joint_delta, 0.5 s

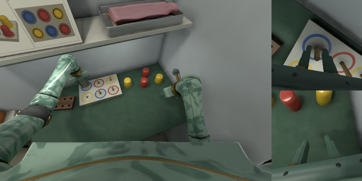R joints 7 6 -10 123 53 -124 37, 420 -180 101, 39 15 -91, 35 -94 0, 40. L joints 38 27 -20 72 74 -120 89, 516 352 46, 1 1 -100, 63 -78 0, 28. Torso joints 383. Base. Head 0 58. Camera 120 0 605, 53 0 -85, 0 -100 0

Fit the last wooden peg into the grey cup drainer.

L510518513552572408567500 B500500500
